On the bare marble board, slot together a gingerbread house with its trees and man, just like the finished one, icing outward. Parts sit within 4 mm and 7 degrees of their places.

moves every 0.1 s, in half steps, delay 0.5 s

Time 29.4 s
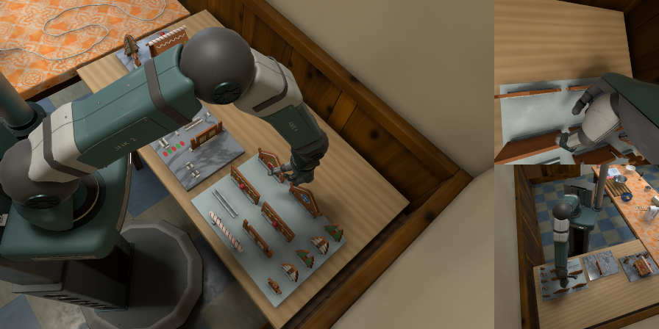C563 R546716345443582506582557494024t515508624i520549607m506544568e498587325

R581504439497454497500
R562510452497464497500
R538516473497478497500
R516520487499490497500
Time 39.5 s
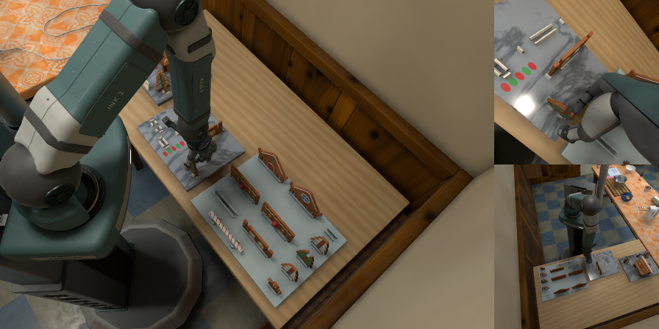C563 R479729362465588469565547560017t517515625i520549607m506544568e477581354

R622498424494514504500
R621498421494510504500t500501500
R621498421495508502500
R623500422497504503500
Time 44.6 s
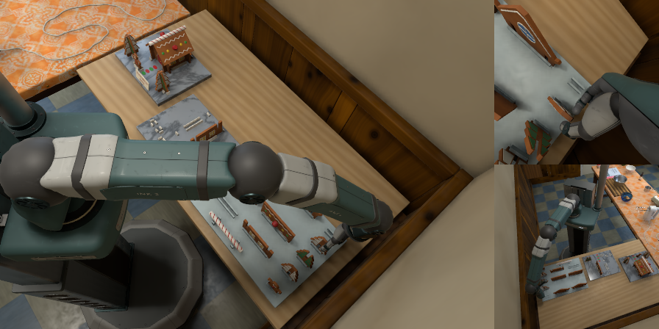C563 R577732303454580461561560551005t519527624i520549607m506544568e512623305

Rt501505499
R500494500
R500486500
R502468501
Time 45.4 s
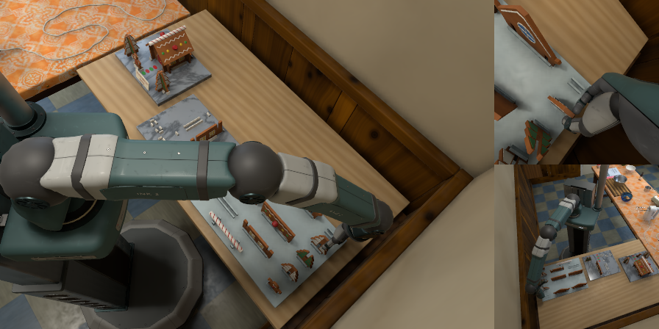C563 R577731303454580461561560551000t520535623i519550607m506544568e512622305

R405444564499470502500
R388464574500462500500
R382476578500458500500
R377486580499456502500
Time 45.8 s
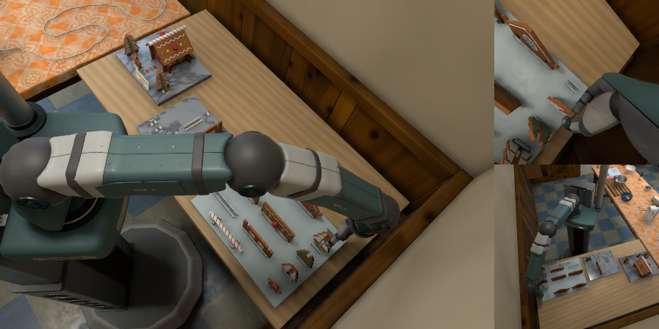C563 R577724303455580461561560552000t520535623i519550607m506544568e511612306

R373490583499454502500
R373492583499450502500
R373492583499446502500
R374494581499444502500
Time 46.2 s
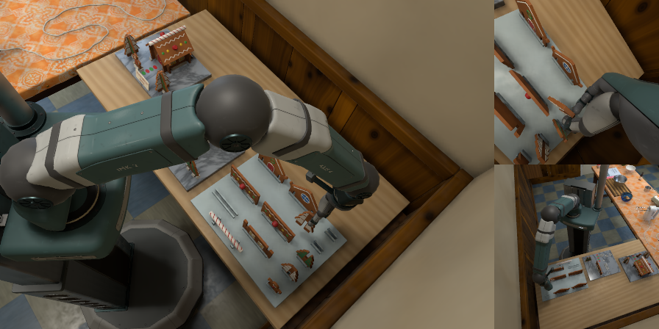C563 R559708315464580452549560564000t520535623i519550607m506544568e502589313

R372494580499442502500
R370494579499438502500
R372494580500434500500
R376494577500434500500
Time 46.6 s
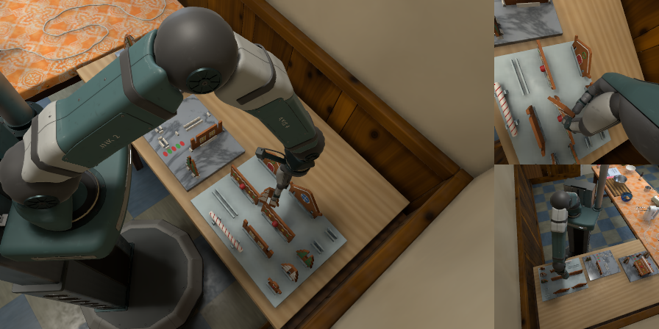C563 R534705331482580443525560576000t520535623i519550607m506544568e490574323

R380494573500434500500
R398498561499442502500
R420504549499454502500
R450514531500472500500
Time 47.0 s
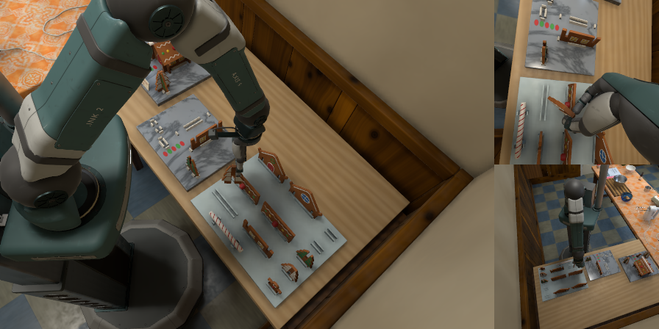C563 R508704348507580440492560580000t520535623i519550607m506544568e476566335

R474522515500486500500
R491516505500494500500
R499506502
hold
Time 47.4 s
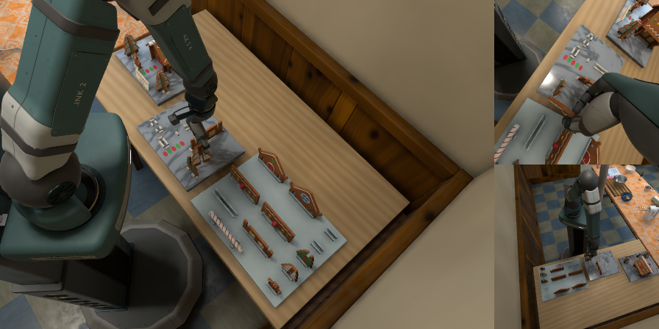C563 R485703363533580450457560568000t520535623i519550607m506544568e461562345

hold
R501512503497498501500
R501526503497496503500
R501542503
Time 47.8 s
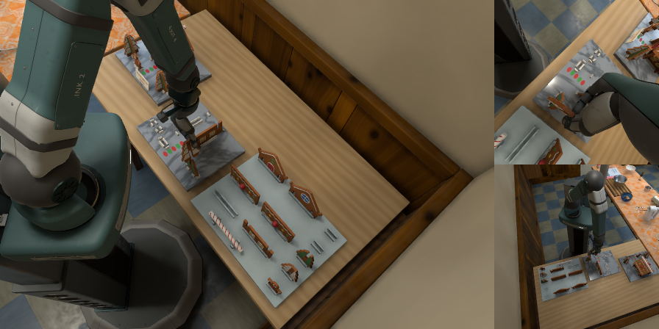C563 R479706368540580455448560561000t520535623i519550607m506544568e458564350

R500552500500498500500
R500550500
R500540500
R500530500500500500500
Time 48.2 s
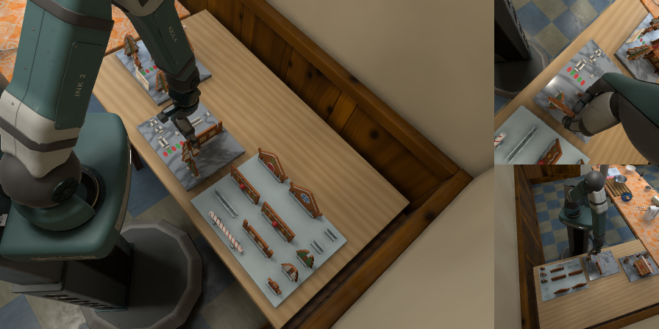C563 R479707368540580455448560560000t520535623i519550607m506544568e458565351

R501522498
hold
hold
R500500500
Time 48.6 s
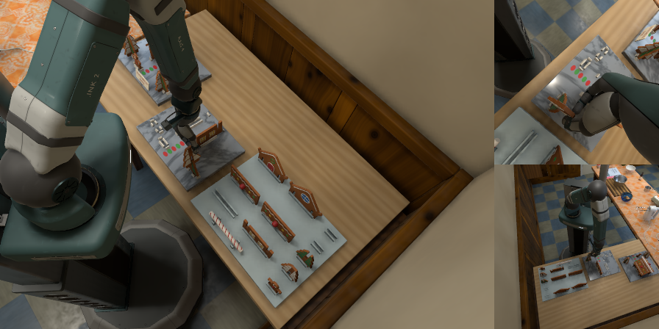C563 R479716368540580455446560559000t520535623i519550607m506544568e463572357

hold
R500502500
R500508500
R501518498
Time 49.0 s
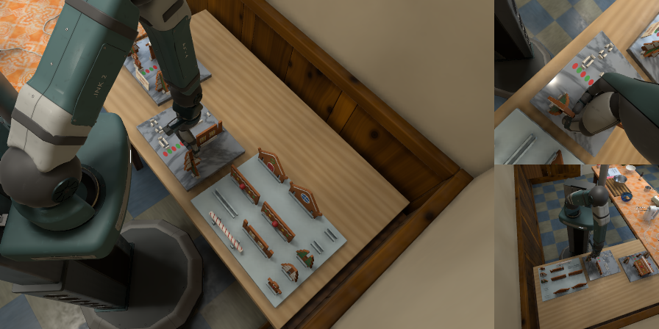C563 R479721368540580454446560559000t520535623i519550607m506544568e465576360

R501524498
R503528497500502500500
R503526499
R501524498
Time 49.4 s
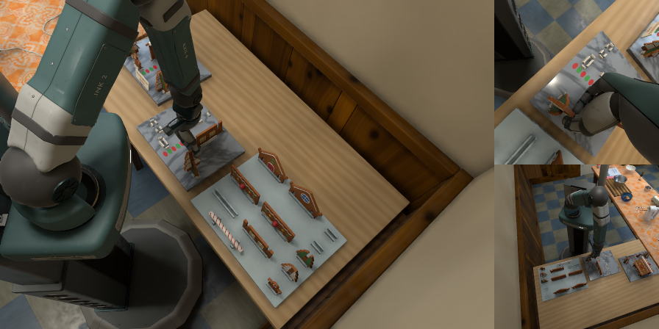C563 R479722368540580454446560559000t520535623i519550607m506544568e465576360

R498520499
R500518500
R500510500
hold
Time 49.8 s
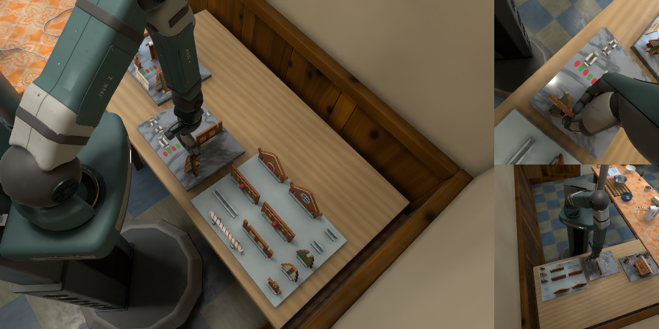C563 R479727367539580454447560559000t520535624i519550607m506544568e467580362

hold
Rt500496501
hold
hold
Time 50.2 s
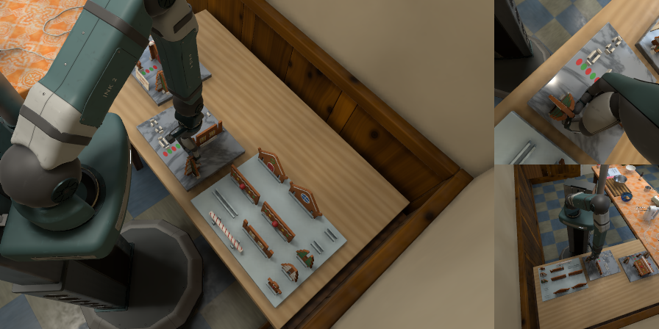C563 R479731367539580454447560559000t520535624i519550607m506544568e468584365

Rt500498500
R500500500t500497500
hold
Rt500496501
Rt500496501
hold
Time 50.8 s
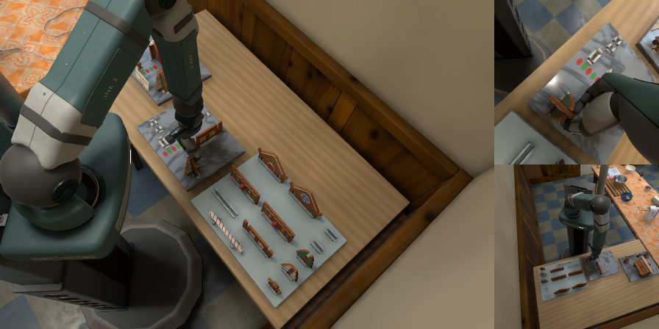C563 R479731367539580454447560559000t520532624i520549607m506544568e468585365

Rt500497500
hold
Rt500498500
R500498500t495483499
R499488502
R497472503500498500500
R497446501
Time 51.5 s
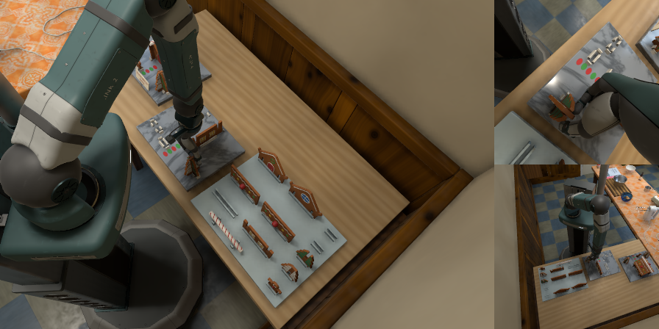C563 R479731367539580454447560559006t520525625i520549607m506544568e468585365

R507426494500504500500t500498500
R540438467500526500500
R577462437500550500500
R603484418500564500500
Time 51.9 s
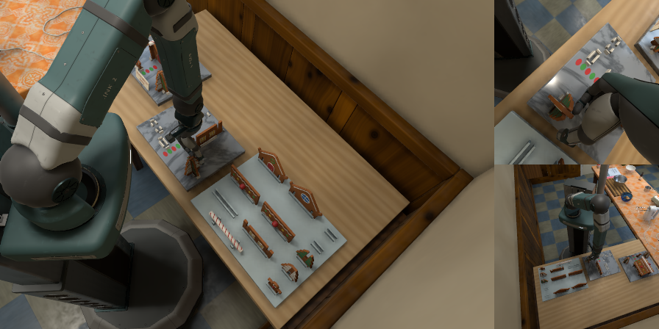C563 R479729368539580454447560559020t516511625i520549607m506544568e468584364

R612494411500568500500
R614500405500570500500
R614502405500568500500
R615502403500566500500
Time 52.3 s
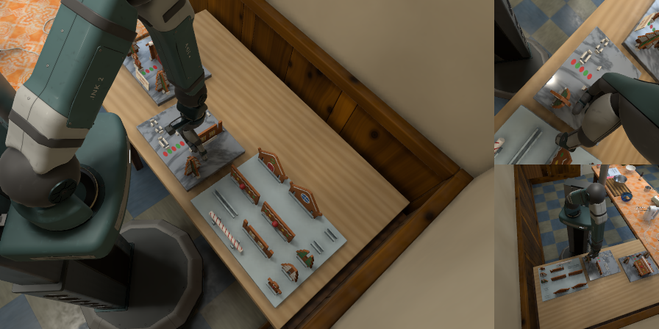C563 R484717363534580450454560565024t516508624i520549607m506544568e466573356

R615502403501562498500
R613502403501558498500
R613502403501556498500
R613502403501554498500
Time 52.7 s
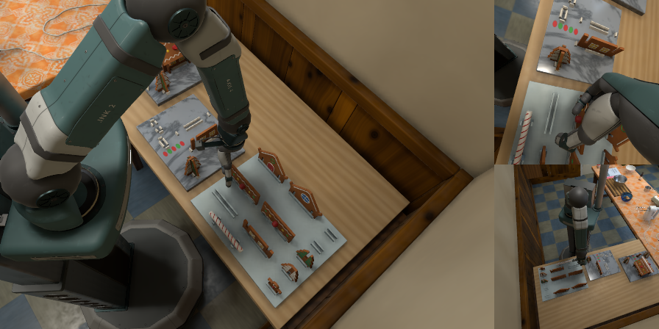C563 R506715344507580440490561579024t516508624i520549607m506544568e481573340

R611504402501550498500
R611504404501546498500
R607504407501544498500
R594506418501536498500
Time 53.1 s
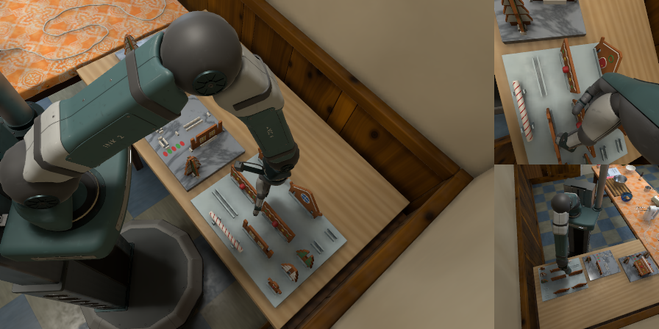C563 R528716324480580443525561576024t516508624i520549607m506544568e493578323

R574510434501528498500
R548518459500518500500
R523524482
R507518494501502498500
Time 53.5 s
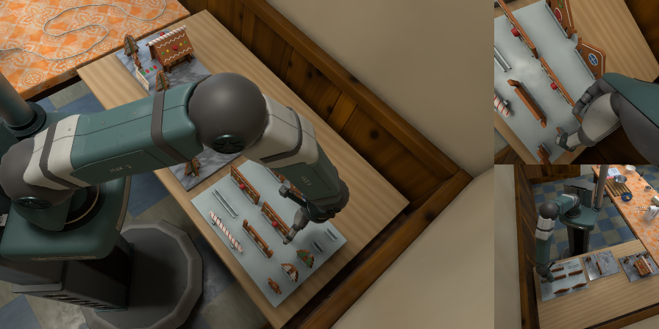C563 R551716305462580453550560562024t516508624i520549607m506544568e501587309

R501506498
hold
hold
R502500501500500500500
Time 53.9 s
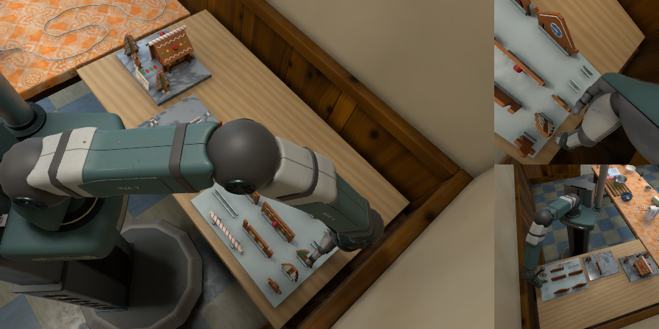C563 R563718293454580461560561552024t516508624i520549607m506544568e507599300

Rt500514500
hold
Rt500512500
hold
hold
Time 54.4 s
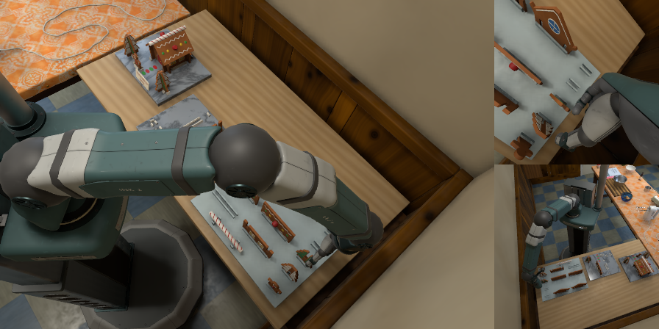C563 R564720292454580461561560551024t516508624i520549607m506544568e507601300

hold
hold
hold
R503512503t500497500
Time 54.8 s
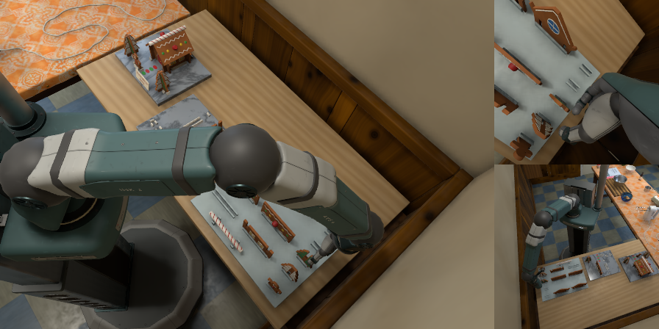C563 R564720292454580461561560551012t516519625i520549607m506544568e508601300

R504524506
R505538504t500498500
R504546502
R502542501t501500500
R502530501
R501516503
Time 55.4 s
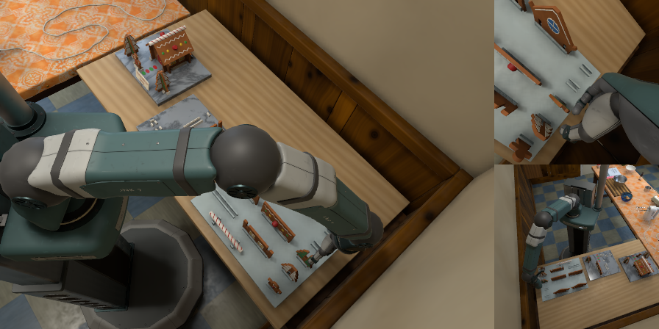C563 R564722293454580461561560551011t515521625i520549607m506544568e508602300

hold
hold
Rt501500500
Rt500497500
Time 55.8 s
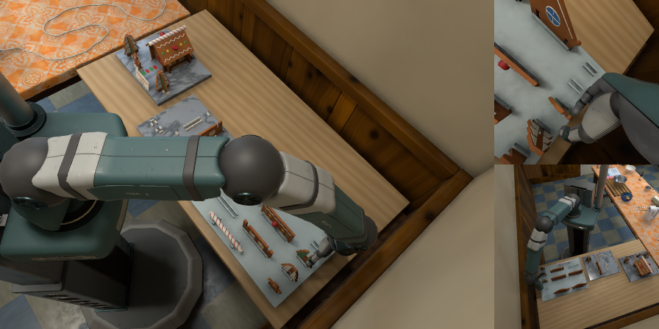C563 R565730293454580461561560551012t516520625i520549607m506544568e510609300

Rt501505500
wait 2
Rt501505500
Rt501505500
Rt501505500
Rt501505500
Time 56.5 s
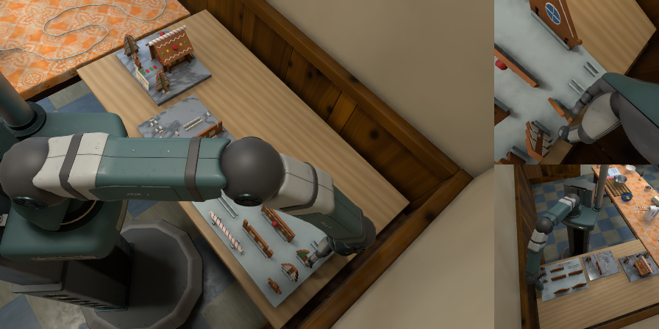C563 R565731294454580461561560551013t517519625i520549607m506544568e510611300

Rt500505500
Rt500505499
Rt500505499
Rt501505499
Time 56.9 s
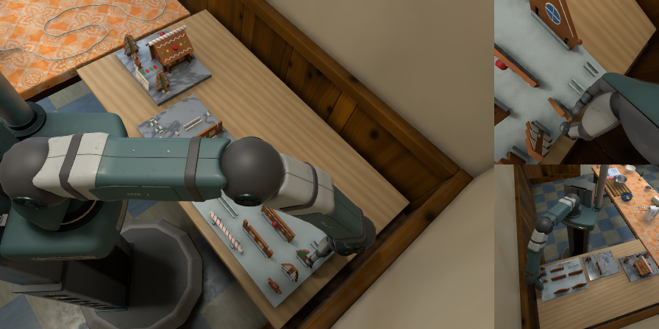C563 R565731294454580461561560551006t518525625i520549607m506544568e510611300

Rt501505499
Rt501505499
R500496500
R500488500
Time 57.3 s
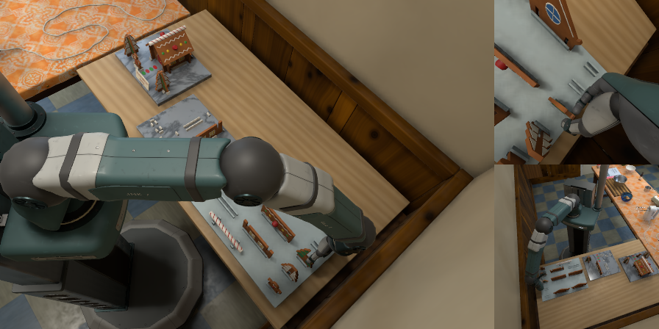C563 R565731294454580461561560551000t518531625i520549607m506544568e510611300

R500470500
R500448500500498500500
R500422500
R496404505500500500500
R472406525500506500500
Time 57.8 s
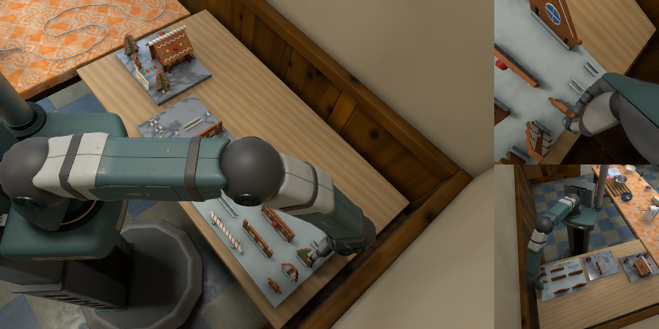C563 R565731294454580461561560551000t519535624i519550607m506544568e510611300

R444426550500510500500
R419456572500512500500
R405482585501514498500
R398498591501514498500
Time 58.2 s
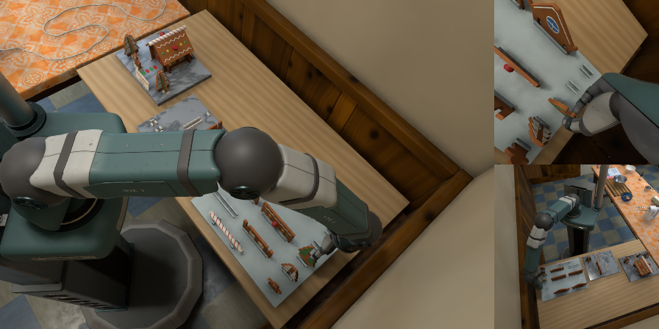C563 R565721294454580461561560552000t519535624i519550607m506544568e508603300

R398500591501514498500
R398500591501512498500
R398500591501508498500
R398500591503506499500
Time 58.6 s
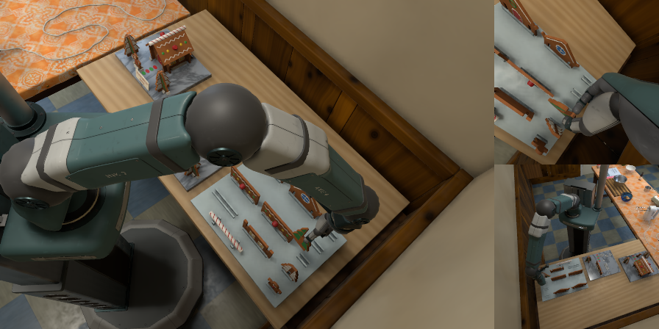C563 R555706303453580464564559548000t519535624i519550607m506544568e500585305

R397500593
R399500594
R398502596503498499500
R399502594503496499500
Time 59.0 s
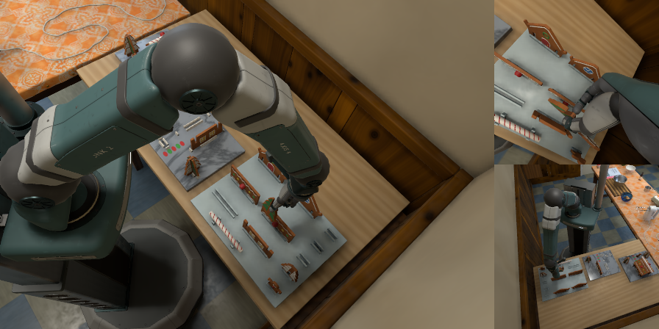C563 R534705322452582469570557542000t519535624i519550607m506544568e490573315

R399500594503494499500
R396500595503494499500
R396500597504492500500
R396500597504490500500
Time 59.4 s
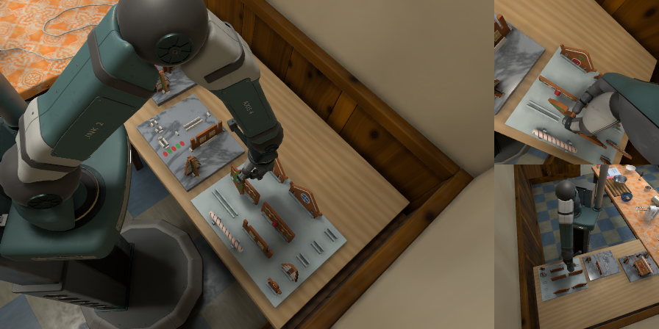C563 R512705342452583471571556541000t519535624i519550607m506544568e481567327

R397500598504490500500
R396502597504492502500
R395502599504492502500
R395502599504494502500
